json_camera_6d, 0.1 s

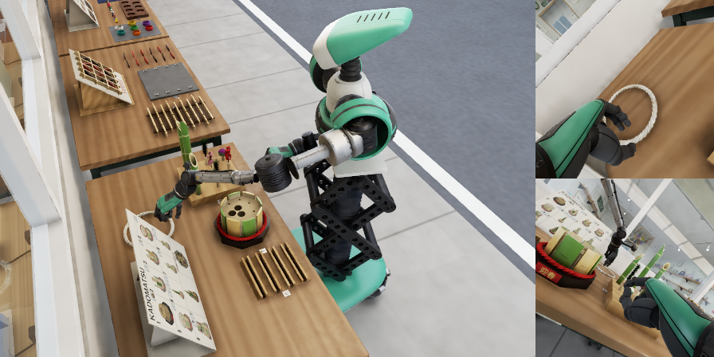R -7 -26 1759, -55 75 38, -75 -24 -61, 0, tips 33 78 95, 29 110 121, 6 40 64, -10 37 59, -22 38 54. L -361 142 1594, 1 73 68, 99 -12 11, 28, tips 15 -25 125, 23 -68 126, 6 -68 125, -10 -41 66, -21 -39 60. Base. Camera 1241, 0 -74 -67
{"right": {"position": [-0.007, -0.026, 1.759], "rotation": [0.364, 0.622, -0.693, -0.755, -0.239, -0.611], "gripper": 0.000, "thumb": [0.033, 0.078, 0.095], "index": [0.029, 0.110, 0.121], "middle": [0.006, 0.040, 0.064], "ring": [-0.010, 0.037, 0.059], "little": [-0.022, 0.038, 0.054]}, "left": {"position": [-0.361, 0.142, 1.594], "rotation": [-0.162, -0.670, 0.725, 0.987, -0.117, 0.113], "gripper": 0.028, "thumb": [0.015, -0.025, 0.125], "index": [0.023, -0.068, 0.126], "middle": [0.006, -0.068, 0.125], "ring": [-0.010, -0.041, 0.066], "little": [-0.021, -0.039, 0.060]}, "base": [0.000, 0.000, 0.000]}

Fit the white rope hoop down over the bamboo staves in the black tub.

{"right": {"position": [-0.007, -0.026, 1.759], "rotation": [0.365, 0.622, -0.693, -0.754, -0.239, -0.612], "gripper": 0.000, "thumb": [0.033, 0.078, 0.095], "index": [0.029, 0.110, 0.121], "middle": [0.006, 0.040, 0.064], "ring": [-0.009, 0.037, 0.058], "little": [-0.021, 0.038, 0.055]}, "left": {"position": [-0.363, 0.155, 1.604], "rotation": [-0.166, -0.670, 0.724, 0.986, -0.112, 0.123], "gripper": 0.028, "thumb": [0.015, -0.025, 0.125], "index": [0.023, -0.068, 0.126], "middle": [0.006, -0.068, 0.125], "ring": [-0.010, -0.041, 0.066], "little": [-0.021, -0.039, 0.060]}, "base": [0.000, 0.000, 0.000]}
